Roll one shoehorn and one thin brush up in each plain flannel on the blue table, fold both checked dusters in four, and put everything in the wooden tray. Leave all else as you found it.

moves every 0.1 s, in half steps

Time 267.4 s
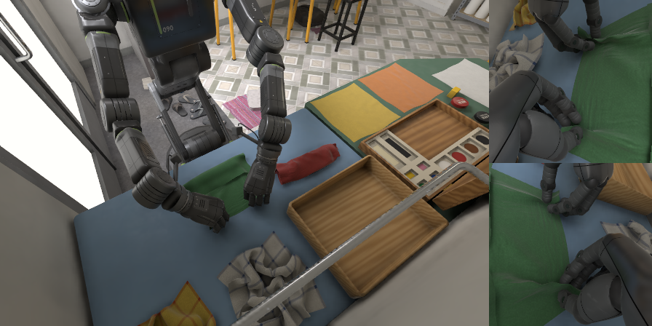C555 R474661317500600500600500494006t515538623i521558625m504560625r488556621l473558609e407617379 L503661335500600499540501592005t515462623i521443624m504440625r487445621l472443609e514599432

hold
Lt500502501i500498501
Rt500503500i500499500m500499500 L501502503t500498499i500501500m500501500l500501500
R501500503t500507498i500497499m500498499 L502500501t501493497i500503499m500503499r500501500
Rt501511496i500495498m500497499 Lt501489496i500505498m500503499
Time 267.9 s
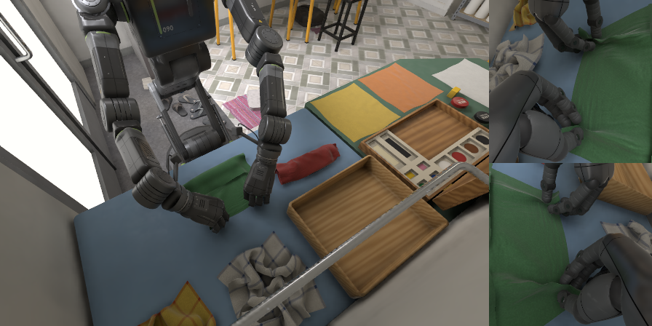C555 R474661317500600500600500494004t516539623i521557625m504559625r488555621l473556609e407617379 L503661334500600500540500592003t516461623i521444624m504442624r487445621l472444609e513599432

R501500503i499495498m500496499r500499500 L501500503m500503499
hold
hold
Ri500495499
R499496502498500499500 L499496504
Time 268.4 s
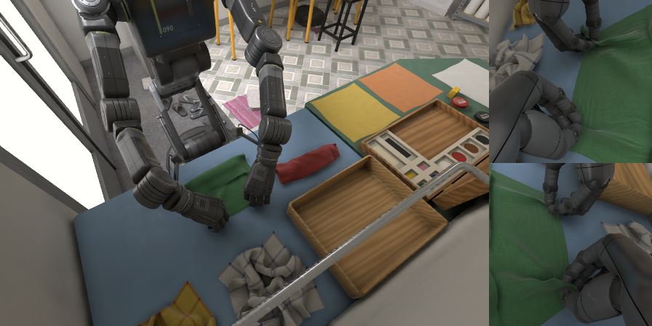C555 R474662317500600500600500494000t515542622i520556624m504557624r488554621l473556609e407617379 L504662334500600500540500592000t516457622i521445624m504443624r487446621l472444609e513599432

R498490506496500499500 L499488504497500497500
R497482508495500496500t501507498l500499500 L497480508495500496500e535494514
R497476509493500496500r500499500 L496476511492500497500e543490517
R496474511493500496500 L495476513492500497500
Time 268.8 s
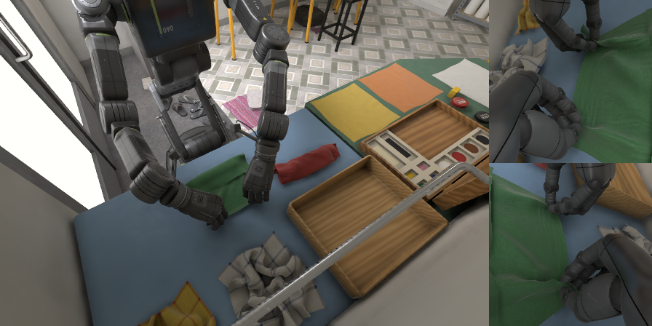C555 R474659318502600496600497494000t516543622i521556625m504556624r488554621l473556609e404620380 L503658335502600496540503592000t516457621i521445624m504444624r487446621l472444609e519598434

R496476511493500496500t501507498i500494498 L496478511493500496500
R497480509493500496500m500498500 L497480509495500496500
Rl500499500 L498486506496500499500
R499494502r500499500
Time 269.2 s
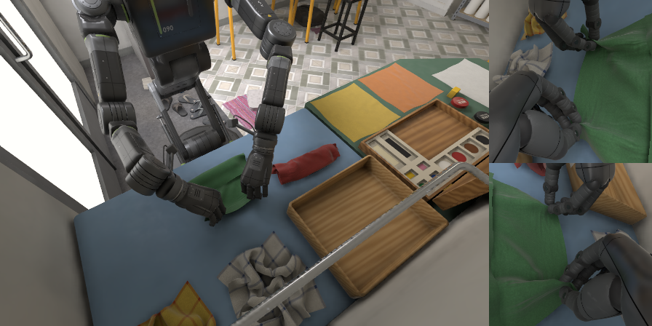C555 R473656319505600493600495494000t516543622i521557625m504556624r488553621l473555609e401623382 L502655336505600493540505592000t516457621i521445624m504444624r487446621l472444609e524597437

Rt501507497i499493498m500498499
Rl500499500
L499498504
R498490506496500499500t501508497 L498492506496500499500
R496482511492500497500 L496482511491500495500
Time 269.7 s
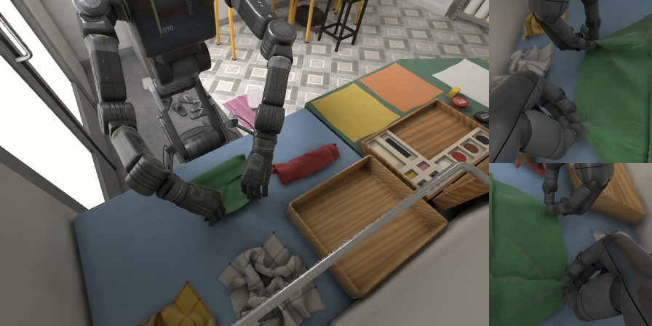C555 R473655319505600492600494494000t516543622i521556625m504555624r488552621l473554609e401623382 L502655336505600492540505592000t516457621i521445624m504444624r487446621l472444609e525597437

R492474518487500494500 L492472518488500492500
R488468523484500490500 L490468524484500490500
R487470525482500490500 L487470525482500490500
R486472527482500490500 L485474526482500490500
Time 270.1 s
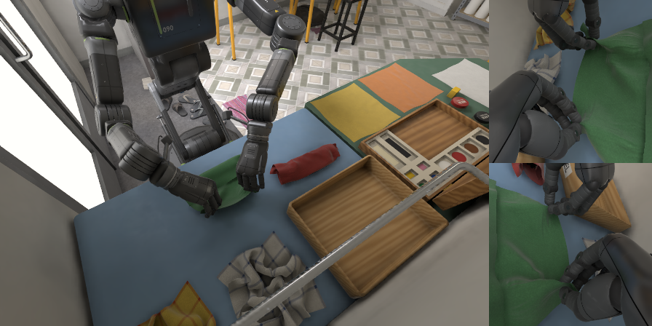C555 R471649322511598482599488495000t516543622i521556625m504555624r488552621l473554609e394629385 L500650340512598482540512591000t516457621i521445624m504444624r487446621l472444609e533595442

R484478528482500490500 L484478528482500490500
R483482530482500490500 L483482532482500490500
R483486532482500490500 L482486534482502490500
R481486536482500490500 L481488536482502490500
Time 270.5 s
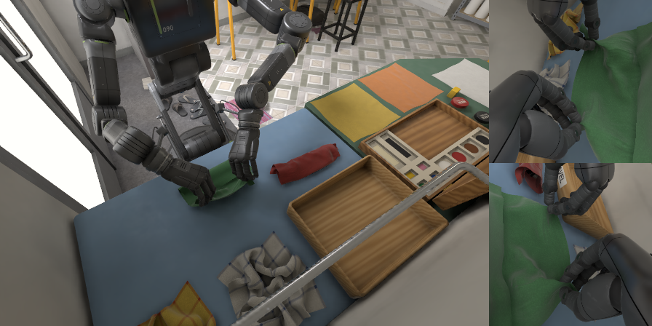C555 R468646328519593469598480497000t516543622i521556625m504555624r488552621l473554609e386635391 L497646345519593469542521588000t516457621i521445624m504444624r487446621l472444609e539596448

R481490536484500490500 L482490534484500490500
R483492532484500490500 L483492532484500492500e512520521
R485496526488500492500 L484494528487500494500
R488498521491500495500 L488498521491500495500
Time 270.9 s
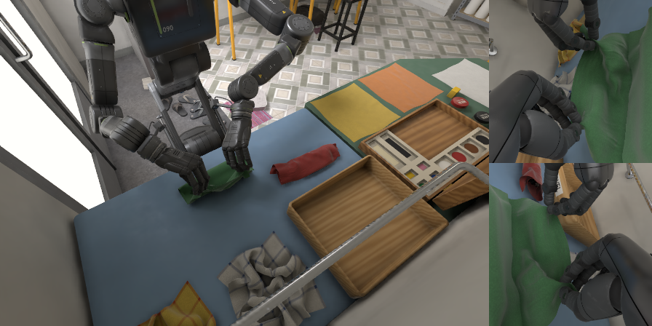C555 R464644334525588459596473499000t516543622i521556625m504555624r488552621l473554609e378640399 L493644351524588459544527586000t516457621i521445624m504444624r487446621l472444609e541600453

R493498514 L494498513495500496500
R497498508498500499500
hold
hold
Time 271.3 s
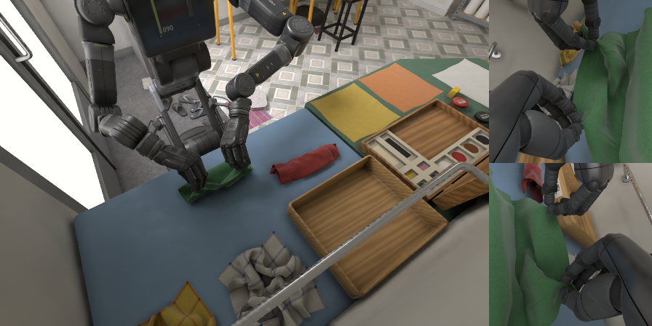C555 R463644335526587457596471500000t516543622i521556625m504555624r488552621l473554609e377641400 L493644352526587457544529585000t516457621i521445624m504444624r487446621l472444609e541602454

hold
R495498509496500499500 L494498511496500499500
R490500518491500495500 L489500520491500495500
R486502527486500491500 L486502527488500492500
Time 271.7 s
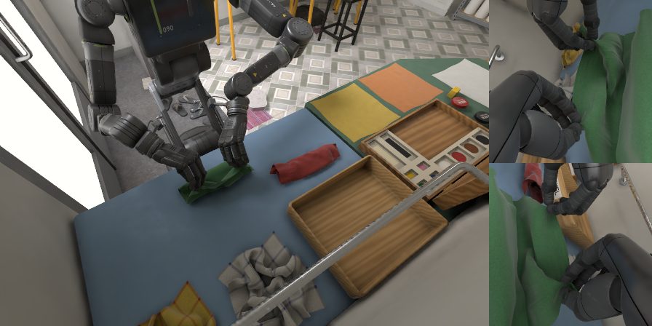C555 R462644336527585455595470501000t516543622i521556625m504555624r488552621l473554609e375642403 L491644354527585455545530584000t516457621i521445624m504444624r487446621l472444609e541604455

R485504531484500490500 L483502530484500490500
R483506530484500492500 L483506532484500492500
R484506528486500493500 L483508530486500493500
R484508528488500492500e476516547 L486508529486500491500
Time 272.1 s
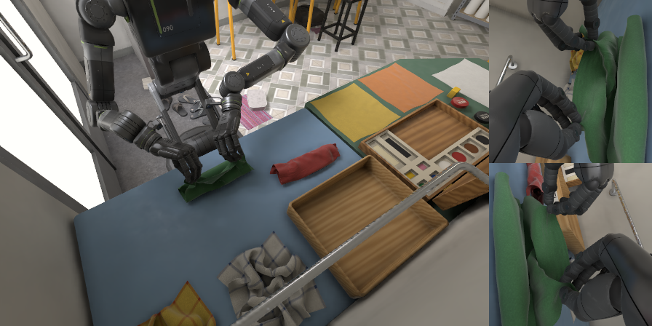C555 R459645343533577445593463505000t516543622i521556625m504555624r488552621l473554609e368646412 L488646360533577446547537580000t516457621i521445624m504444624r487446621l472444609e541611460

R484510528488500492500 L484508528488500492500
R486512529487500494500 L484510528487500494500
R486512527487500494500 L485512526487500494500e494526517
R487516525489500494500 L486518527489500494500
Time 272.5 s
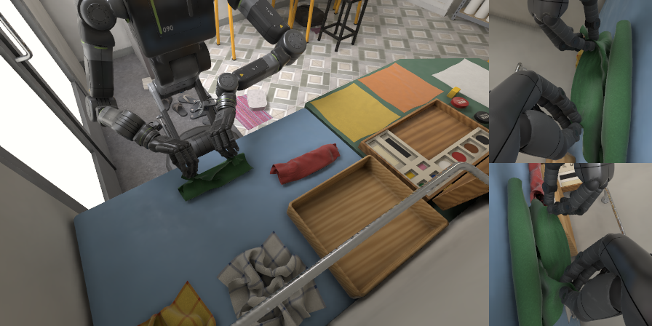C555 R456648348537570439591459508000t516543622i521556625m504555624r488552621l473554609e363648421 L485648365537570439549541577000t516457621i521445624m504444624r487446621l472444609e540617463

R487518525491500495500 L486518527491500495500
R488518523491500495500 L488518523491500495500
R489516520493500496500 L489518520493500496500
R492512516494500498500 L490516516495500496500
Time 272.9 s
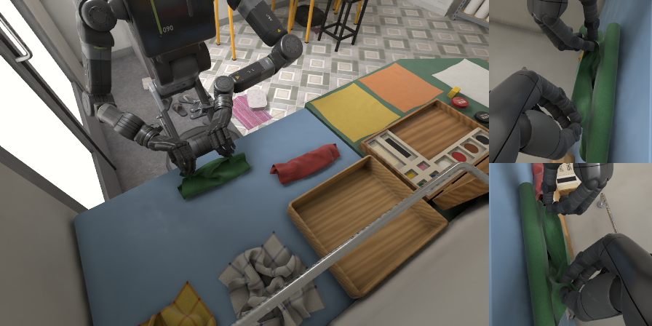C555 R453651351539566436589456510000t516543622i521556625m504555624r488552621l473554609e357648428 L482651369539566436550543575000t516457621i521445624m504444624r487446621l472444609e538623467

R494508511496500499500 L494510511497500497500
R498506506
hold
hold
hold
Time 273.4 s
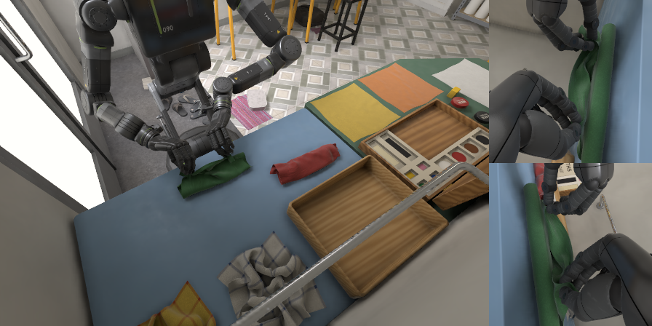C555 R452653353540564434589456511000t516543622i521556625m504555624r488552621l473554609e355648430 L481653370540565435551543574000t516457621i521445624m504444624r487446621l472444609e537624468

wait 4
L500500500
R502500501
hold
L502498501
L501498503
R496502505498498499500 L500502506498500499500
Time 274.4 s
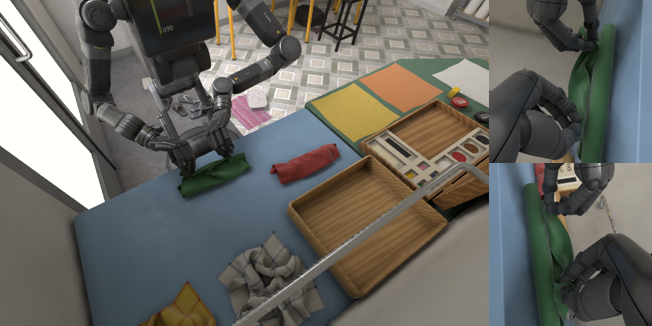C555 R453653353540564434589456511000t516543622i521556625m504555624r488552621l473554609e356648430 L481653370540565435551543574000t516457621i521445624m504444624r487446621l472444609e537624468

R492508510 L496508511496500499500
R492510512496500499500 L493512514496500499500
R493510514 L493512514496500499500
R491510514 L495510515
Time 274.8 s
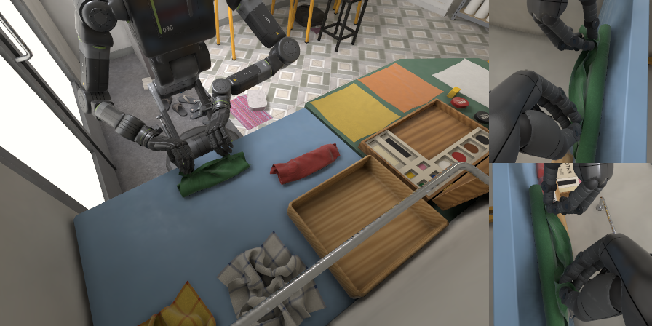C555 R451655354540563434589455512000t516543622i521556625m504555624r488552621l473554609e352647432 L480655372540563434551545573000t516457621i521445624m504444624r487446621l472444609e536627470

R492510512498500499500e488496515 L495510513498500499500
R496506507e494498513 L497506509
Re498500506
hold
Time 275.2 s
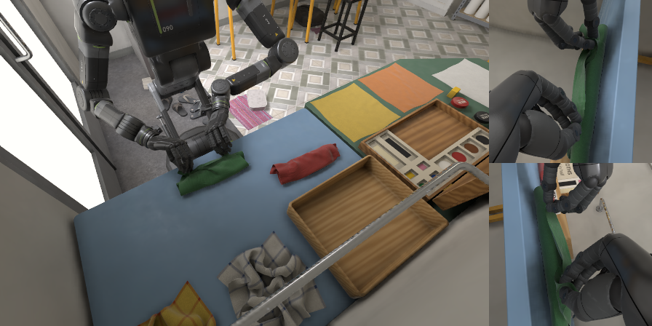C555 R450657356541562433588455512000t516543622i521556625m504555624r488552621l473554609e351646434 L479657374541562433552545573000t516457621i521445624m504444624r487446621l472444609e536628472

hold
L502498501
R497498501t501505498i500495498m500500499r500501500l499502500 L503498503t500497499i500503499m500499500r500499501l500499500
R496498501502500501500t500496501i500502500m500505501r499507501l499507500 L504498506502500501500t500506501i500496500m500494501r500493501l500493501
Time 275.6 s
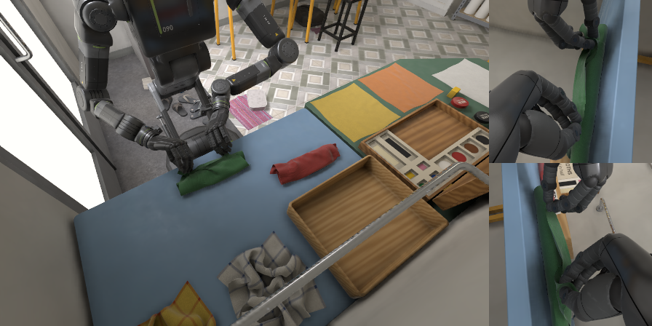C555 R450657356541562433589455512000t516543622i521556625m504555624r488552621l473554609e351646434 L479657374541562433552545573000t516457621i521445624m504444624r487446621l472444609e536628472

R495498502t500486502i500509500m500511501r500511500l499514500 L504498508t499514503i500490502m500490502r501491500l500488500
R495498502502500501500t499484502i500511500m500511501r500509499 L504498508504500501500t499517503i500488502m500490502r501492499l500490500
R493498502504500501500t499486502m500508501r500509500l500508500 L504498508r500491500l501492500e507492498
R494498500t500494500r500506500l501504500 L504496506m500497500l500496500
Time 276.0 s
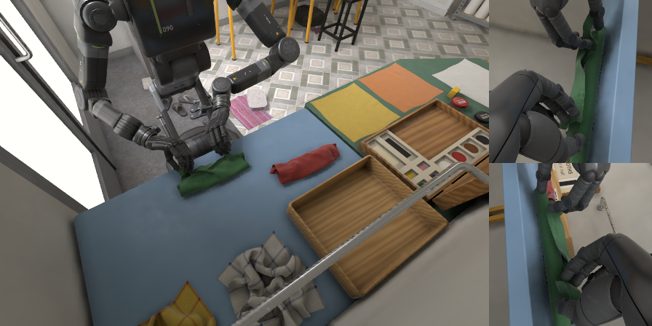C555 R448657357541563434589455512020t515530624i521565625m504566625r488562621l472567609e349646434 L480657376540563434551544574021t515470624i521435626m504434625r488438621l472433609e537627472

R497498501501500503500t500498500 L503498503501500503500
Rr500502500
hold
hold
hold
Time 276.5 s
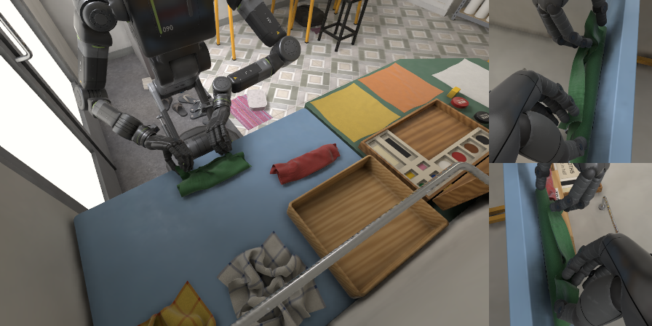C555 R448657357540564435589456511026t515526624i521567625m504568625r487568621l473569609e349646434 L480656376539564434551544574027t515474624i521432626m504433625r487432622l472430609e537627472

R490496505504500501500 L502496513504500501500
R478492509508500503500 L502494524506500502500
R469488510511500506500 L508488532511500506500
R466484507514500509500 L512484534514500509500
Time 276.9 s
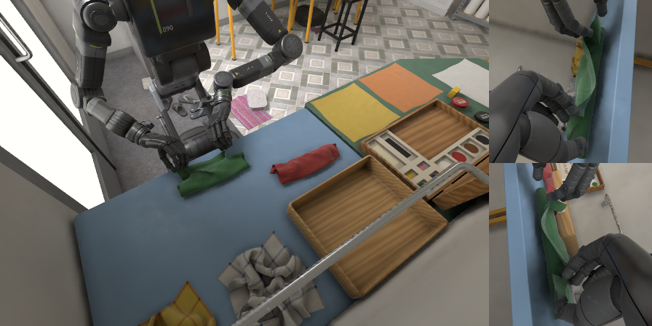C555 R443655358538569438590458509026t515526624i521567625m504568626r487568621l473569609e346644434 L481655381537569438550541576027t515474624i521432626m504433625r487432622l472430609e540626474

R468476500519498513500 L518478527520498511500
R470472490520498515500e488484460 L522474522523498512500
R474470485521496518500 L524470517523500514500
R477472486522494516500 L525470515523500514500e535450497
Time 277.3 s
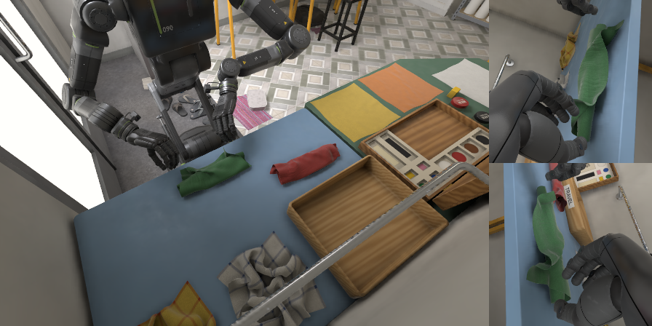C555 R436650357531581450594468506026t515526624i521567625m504568626r487568621l473569609e343640427 L485650387531581450546534582027t515474624i521432626m504433625r487432622l472430609e546619476

R483474488516496514500 L520474509519500513500
R488480492513498511500 L513478506516500510500
R495486496508498507500 L507486504
R498494499
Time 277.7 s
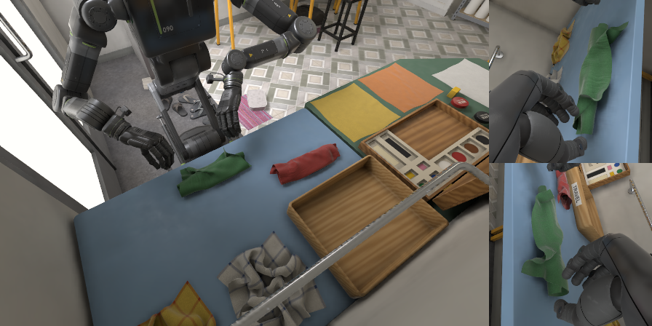C555 R434647355526587457596473505026t515526624i521567625m504568626r487568621l473569609e342636418 L487647388526586457544529585027t515474624i521432626m504433625r487432622l472430609e550612475

hold
hold
hold
R505494498504506499500t500494500i500506500m500506500r500506500l500506500 L504496495502496505500t500505500i500495500m500495500r500495500l500495500
R511492491511512499500t500488500i500511500m500511500r500512500l500512500 L506494487505490510500t500510500i500490500m500489500r500489500l500489500
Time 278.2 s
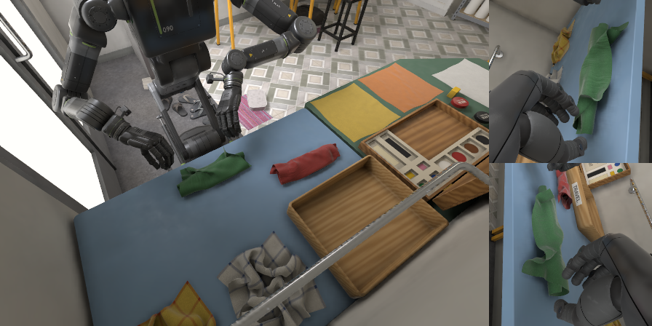C555 R434647355525587458596473503028t515526624i521568625m504569626r487569622l473570609e342636417 L487647388526587458543529586028t515475624i521432626m504432625r487431622l472429609e550612475

R517488487515516499500t500484500i500516500m500516500r500516500l500516500 L509490480506484513500t500515500i500485500m500484500r500488500l501486500
R518490483517520500500t500483500i500516500m500516500r500514500l500513500 L510490476507480515500t500518500i500483500m500483500r500486500l501484499
R518490483519522500500t500489500r500511500l500508500 L510490476509478518500t500519500i500482500m500482500r500483500l500484497
R520492484519522500500r500506500 L508492475509478518500r500485500
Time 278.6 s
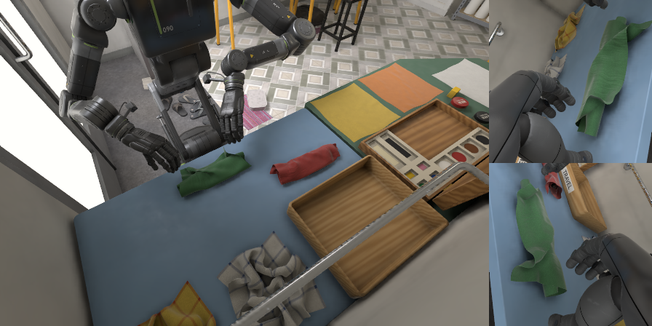C555 R437646353521591465596474489061t515509624i521585625m504585626r487585622l473587610e349638413 L489645384522591465530528591061t515491625i521415626m504415625r487417622l473413609e548612471

R518492483517524500500l500503499 L510492476509478516500i500493499
R518494485517524500500 L510494478508478513500l500497499
R518494485516524501500 L510496478508478513500l500499500
R520496486516522501500 L508496477508478513500e485496476
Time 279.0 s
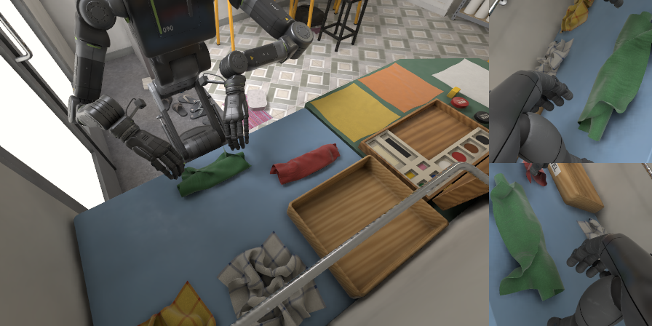C555 R440645349516595474592476470068t515505624i521588625m504588626r487589622l473590609e357640408 L490645379516595474512524596081t515501624i521405625m504405625r487405622l472403606e545613466

R518496485516524503500 L508496477511478512500
R518498485516524503500 L508496477511476512500
R520500484516528503500e550508483 L508500475511474512500
R520502484515530505500e555508483 L511504474511472512500
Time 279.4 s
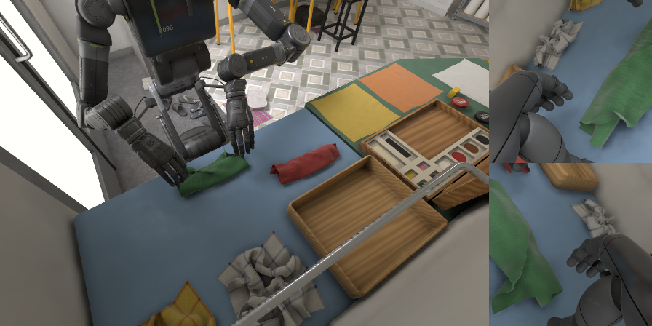C555 R444645346509598485585484449068t515505624i521588625m504588626r487589622l473590609e366641404 L492645373510598485491516598082t515501624i521405625m504405625r487405622l472404607e541612461

R522506484515532505500 L509508474513472513500
R521512482515532505500 L508512475513470511500
R520516484514530507500 L508516475512472508500
R517518487513526506500 L509520480510474508500
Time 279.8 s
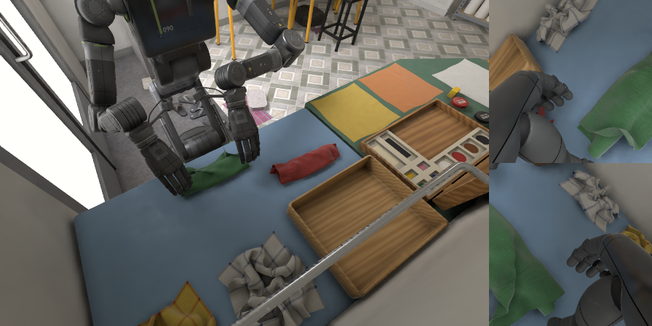C555 R448648342503600495571495430068t515505624i521588625m504588626r487589622l473590609e377642401 L494648368504600495470506595082t515501624i521405625m504405625r487405622l472404607e535613454

R513520492509520505500 L506522487508482507500
R508522494506514502500 L504524493505488504500
R503526499 L501524496501494503500
R502526501 L500524500
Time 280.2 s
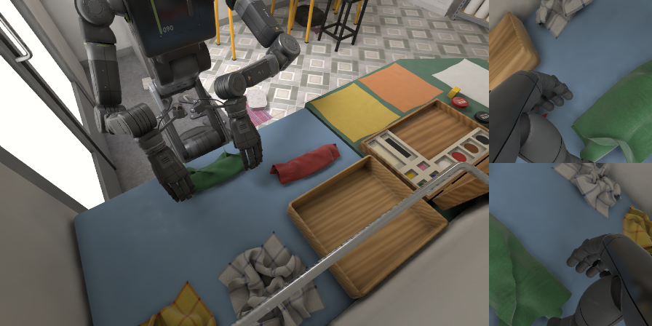C555 R450652340500600500564500423068t515505624i521588625m504588626r487589622l473590609e381642401 L495653366500600500460500592082t515501624i521405625m504405625r487405622l472404607e532615452

R501522503 L499520502500500500500
R501516503500500500500 L501516503
L501508503
hold
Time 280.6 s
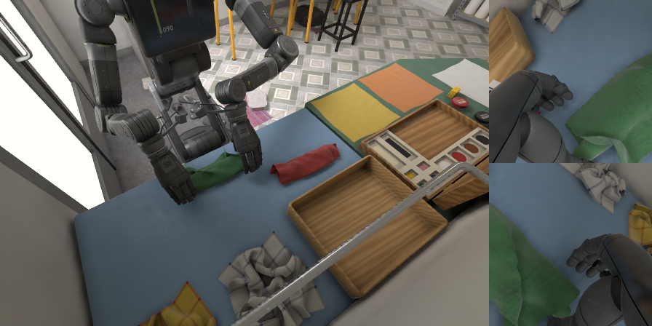C555 R450657340500600500563500423068t515505624i521588625m504588626r487589622l473590609e380643403 L495657366500600500460500592082t515501624i521405625m504405625r487405622l472404607e531617453

hold
R499498502
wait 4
R499506504 L499506504
R499514504500502500500 L496516505500498500500
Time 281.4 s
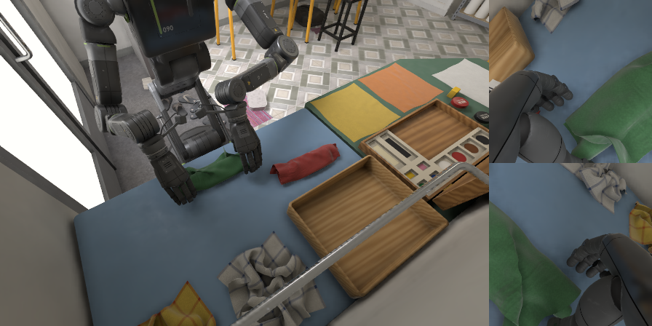C555 R450658341500600500563500423068t515505624i521588625m504588626r487589622l473590609e380644403 L494658366500600500460500592082t515501624i521405625m504405625r487405622l472404607e531617453

R499520504 L496522507e497506501
R501518504500502500500 L496518505500498500500
R499510504 L499510504
R499502502
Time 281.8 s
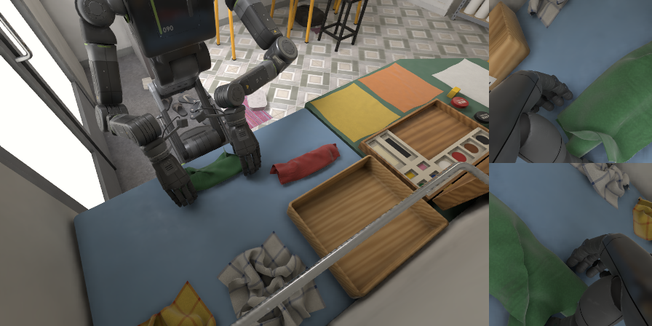C555 R450661341500600500562500422068t515505624i521588625m504589625r487589622l473590609e380645405 L494661366500600500459500591082t515501624i521405625m504405625r487405622l472404607e530618453

hold
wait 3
Rt500506500i500494500m500494500r500494500l500495500 Lt500495500i500507500m500506500r500505500l500505502
Rt500512500i500488500m500489500r500489500l500490500 Lt500489500i500512500m500511500r500510500l500510503
Rt500512500i500487500m500488500r500488500l499490500 Lt500489500i500513500m500512500r500511500l500511502
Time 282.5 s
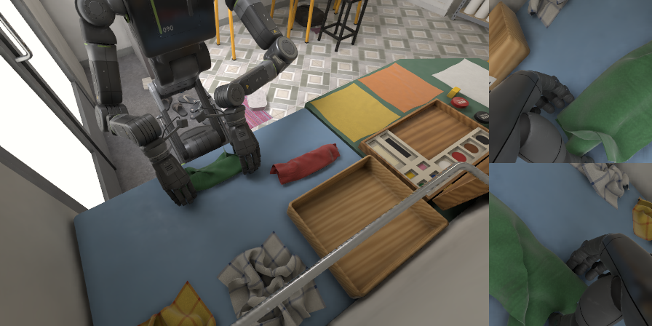C555 R450661341500600500562500422054t515512624i521580625m504582625r487581622l474582611e380645405 L494661366500600500459500591068t515495625i521414625m504411625r487411622l472411609e530618453

Rt500506500i500497500m500492500r500494500l499495499 Lt500489500i500512500m500512500r500511500l500511501
Rt500504500i500499500m500499500r500495500l499497499 Lt500490500i500505500m500506500r500506500l500504500
Rt501509499i500496500m500499500r500496500l500496500 Lt500497500i500504500m500505500r500505500l500504500
Rt501512498i500493499 Lt500497500m500504500r500504500
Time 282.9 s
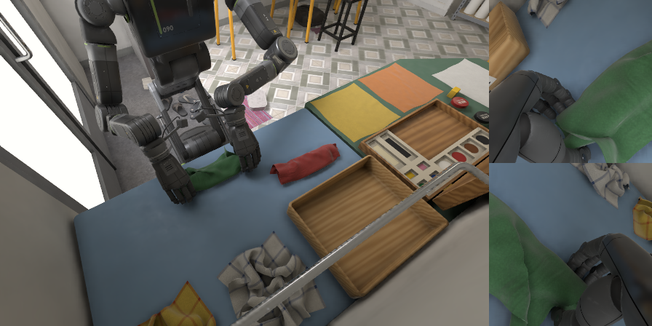C555 R450661341500600500562500422042t515520624i521576625m504577625r487574622l473577609e380645405 L494661366500600500459500591050t515486625i521421625m504420625r487420622l472419609e530618453

Rt501511498i500493499m500497499r500496500l500496500 Lt500501500i500501500m500501500r500506500l500505500
Rt500508498i500494499m500495499r500496500l500496500 Lt501495500i500503500m500501500r500506500l500505500
Rt500505500i500496500r500496500l500496500 Lt501490499i499506500m500502500
Ri500496500m500496500r500496500l500496500 Lt501488498i499507499
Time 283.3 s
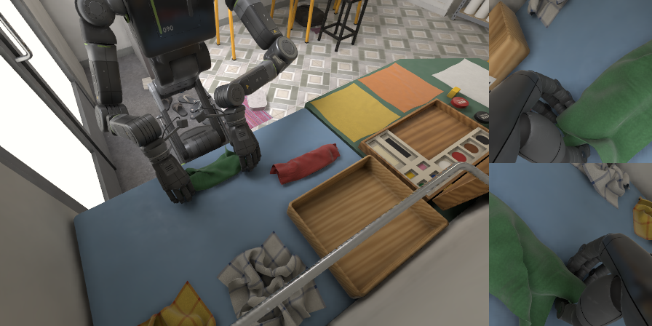C555 R450662341500600500562500422027t516529623i521569624m504573624r487570622l473572609e380645405 L494661366500600500459500591042t516480624i521425625m504422625r487426622l472424609e530618453

Rt500500501i500498500r500497500l500497500 Lt500490498i500507499m500504499r500503500l500503500
Rr500497500l500497500 Lt500496500m500504500r500505500l500505500
Rt500498501m500498501r500497500l500497500 Lt500500501i500502500
Rt500497501i500500501r500497500l500497500 Lt500502501r500504500l501504500
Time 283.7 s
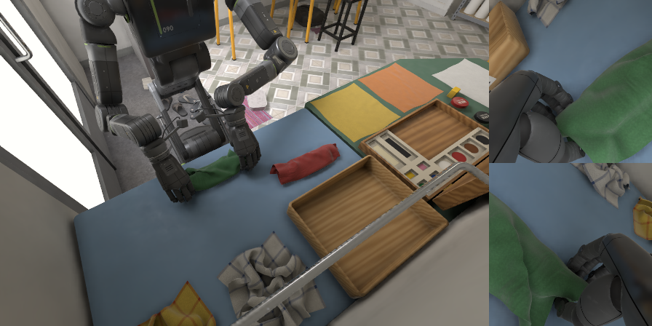C555 R450662341500600500562500422025t516529623i521568624m504571625r487567622l473569609e380645405 L494661366500600500459500591031t516474624i521430624m504426625r487430622l472428609e530618453

Lm500502500r500503500l501503500
Rt500501500i500498500m500498500r500498500l500498500 Lt500498500i500503501m500503500r500503500l500503500
Rt500507498i500495499m500497499r500498500l500498500 Lt500493499i500505500m500504500
Rt500509498i500494499m500496499 Lt500492498i500506499m500504499
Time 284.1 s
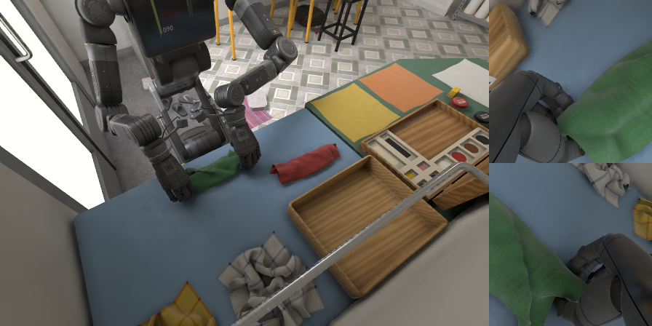C555 R450662341500600500562500422021t516531623i521565625m504568625r487564622l473566609e380645405 L494661366500600500459500591026t516472624i521433625m504429625r487434622l472432609e530618453

Rt500508498i500495499l500498500 Lt500492498i500507499m500504499r500503500l500503500
Ri500496500r500499500 Lt500494498i500505499m500504499
Rt500503499m500498500r500498500l500498500 Lt500496499m500503500
Rt500503500i500497500 Li500503500r500502500l500502500
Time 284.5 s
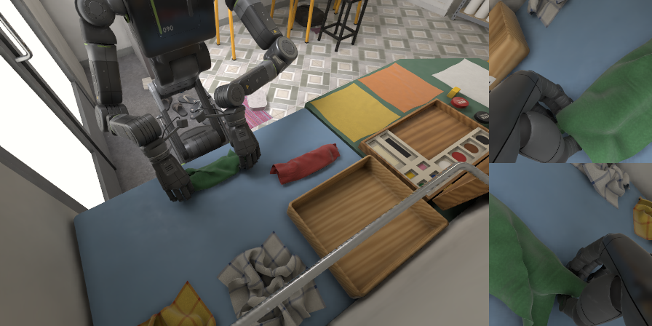C555 R450662341500600500562500422012t516537622i521561625m504565624r487562622l473564609e380645405 L494661366500600500459500591014t516465622i521438624m504434624r487437622l472435609e530618453

Rm500498500r500498500l500498500 Lt500498500m500502500
Rt500503500i500497499m500498500r500498500l500498500 Lt500498500i500502500r500502500l500502500
Rt500503499i499497499m500497500r500497500l500498500 Lt500497500i500502499m500502500r500502500l500502500
Rt500503499l500498500 Li500503499m500502500r500502500l500502500
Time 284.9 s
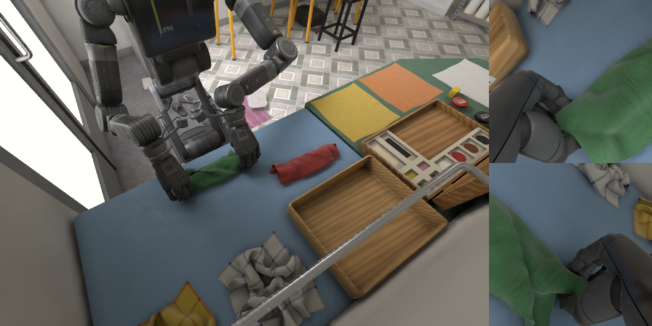C555 R450662341500600500562500422008t516538622i521559624m504563624r487560622l473562609e380645405 L494661366500600500459500591011t516464622i521440624m504435624r487439622l472437609e530618453

Rt500503499i500497500 Lt500497500r500502500l501502500
Rm500499500r500499500l500498500 Lm500502500r500502500l501502500
Rt500502500m500499500r500499500 Li500502500
Rt500503500i500497500m500498500r500498500 Lt500497499i500503500m500502500r500502500l500502500
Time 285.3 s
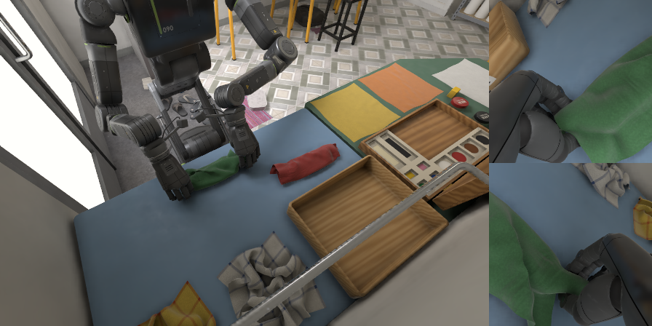C555 R450662341500600500562500422005t516540622i521558624m504561624r487558622l473559609e380645405 L494661366500600500459500591008t516462622i521441624m504438624r487441622l473439609e530618453

Rl500499500
Rt500504499i500497499m500498500r500498500l500498500 Lt500496499i500504499m500502500r500502500l500502500
R501494503i500496499m500497500r500498500 L501494503
R501488503498500499500t500504499l500498500 L501488503498500499500
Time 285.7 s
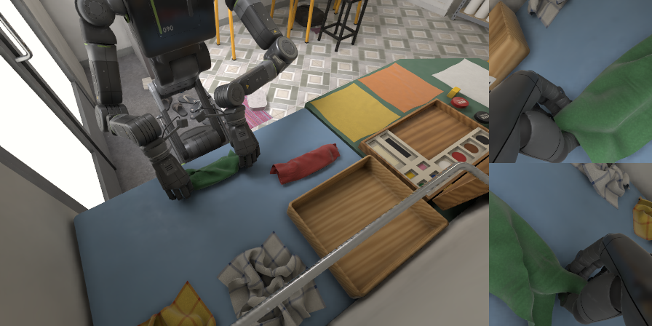C555 R450661341500600500562500422003t516541622i521557625m504560625r487556622l473558609e380645405 L494661366500600500459500591006t516461622i521442624m504440624r487443622l473441609e530618453

R502480501496500499500t500504499 L504480501496500499500i500504499m500501500r500501500l500501500
R500474500494500498500t500505499i499496499r500499500l499498500 L504474501494500498500t500497499
R503470499493500496500m500498499r500499500 L506470502493500496500t500497499m500501500
R504468499493500496500i499495498r500498500 L506470502491500495500r500501500l500501500
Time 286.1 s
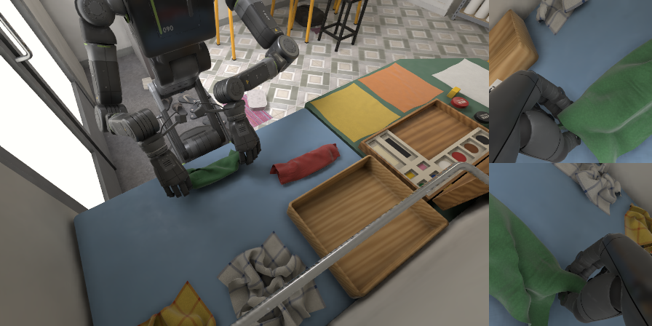C555 R451656340503600496562496422002t516541623i521557625m504558625r487554622l472556609e379644404 L494656366502600496459504591004t516460622i521443624m504440624r487444622l473442609e531617454

R506472500491500495500t500506498l500499500 L506472502491500495500t500496499m500501500
R506476502489500494500 L508476503491500495500
R506480502489500494500 L508480503491500495500i500504499
R506484502491500495500 L505484504491500495500m500501500r500501500l500501500
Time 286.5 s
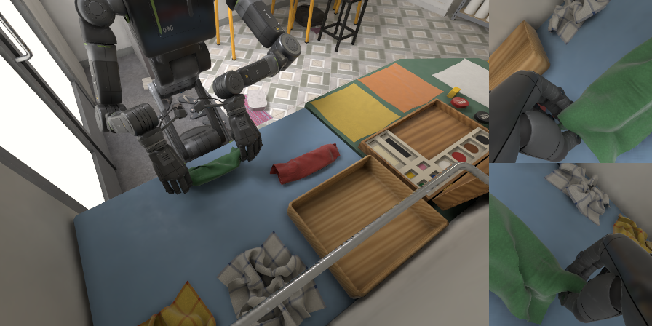C555 R452652340506599490562488422002t516541623i520556625m504558625r487553622l472555609e379645405 L496652366506599490459512591003t516460622i521443624m504441624r487444622l473443609e533616455

R504490501 L503490503
Lt500496499
Li499504499m500501500
hold
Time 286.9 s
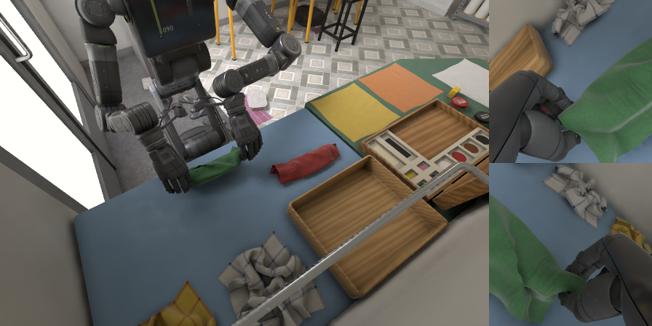C555 R452651340507599488562486423002t516541623i520556625m504558625r487553622l472555609e379645405 L496651366507599489459513590003t516460622i521443625m504441624r487445622l472444609e534616455

Lr500501500
Lt500495499i500505499m500502500l500501500
R505496504498500499500 L505496504498500499500
R516494510494500498500 L518494510495500496500
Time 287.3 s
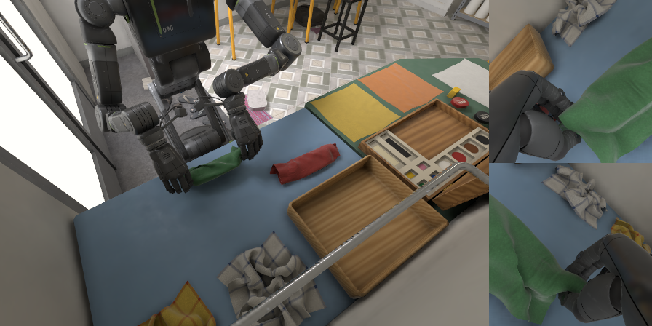C555 R453651340508599488562486423002t516541623i520556625m504558625r487553622l472555609e379645405 L497651366507599488459514590002t516460623i521443625m504442625r487446622l472444609e534616455

R530490517491500495500 L532490517489500494500t500494498i500506498m500502499r500502500l500502500
R543486523487500494500 L543486523486500493500e536494538
R552484528484500490500 L550486528486500491500m500502499
R554484527484500490500 L554486529486500491500i499506498
